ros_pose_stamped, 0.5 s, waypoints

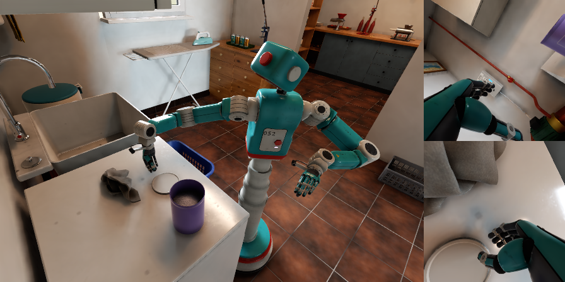R 208 -469 35, 51 48 -71, -49 -52 -70, 22, tips 10 15 82, 14 47 83, 2 46 82, -8 47 80, -18 49 72. L 365 21 135, 61 -45 -65, -53 38 -76, 63, tips 10 8 81, 14 -70 82, 3 -70 83, -8 -70 80, -19 -69 68. Camera 796 -236 620, -81 -1 -59, -5 100 5
right_pose: {position: {x: 0.2080, y: -0.4692, z: 0.0350}, orientation: {x: -0.856, y: 0.350, z: -0.156, w: 0.346}}
right_gripper: {position: 0.0218}
right_thumb: {thumb_x: 0.0102, thumb_y: 0.0150, thumb_z: 0.0822}
right_index: {index_x: 0.0142, index_y: 0.0467, index_z: 0.0827}
right_middle: {middle_x: 0.0024, middle_y: 0.0465, middle_z: 0.0824}
right_ring: {ring_x: -0.0080, ring_y: 0.0469, ring_z: 0.0804}
right_little: {little_x: -0.0183, little_y: 0.0488, little_z: 0.0719}
left_pose: {position: {x: 0.3648, y: 0.0210, z: 0.1348}, orientation: {x: -0.411, y: 0.810, z: -0.374, w: 0.188}}
left_gripper: {position: 0.0634}
left_thumb: {thumb_x: 0.0099, thumb_y: 0.0077, thumb_z: 0.0813}
left_index: {index_x: 0.0141, index_y: -0.0696, index_z: 0.0820}
left_middle: {middle_x: 0.0028, middle_y: -0.0701, middle_z: 0.0825}
left_ring: {ring_x: -0.0083, ring_y: -0.0702, ring_z: 0.0802}
left_little: {little_x: -0.0186, little_y: -0.0687, little_z: 0.0676}

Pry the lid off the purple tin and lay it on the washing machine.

right_pose: {position: {x: 0.1982, y: -0.4785, z: 0.0758}, orientation: {x: -0.867, y: 0.330, z: -0.190, w: 0.322}}
right_thumb: {thumb_x: 0.0102, thumb_y: 0.0150, thumb_z: 0.0821}
right_index: {index_x: 0.0144, index_y: 0.0464, index_z: 0.0829}
right_middle: {middle_x: 0.0024, middle_y: 0.0457, middle_z: 0.0827}
right_ring: {ring_x: -0.0079, ring_y: 0.0468, ring_z: 0.0804}
left_pose: {position: {x: 0.3648, y: 0.0213, z: 0.1348}, orientation: {x: -0.411, y: 0.810, z: -0.374, w: 0.188}}
left_thumb: {thumb_x: 0.0099, thumb_y: 0.0076, thumb_z: 0.0814}
left_index: {index_x: 0.0142, index_y: -0.0692, index_z: 0.0816}
left_middle: {middle_x: 0.0026, middle_y: -0.0697, middle_z: 0.0827}
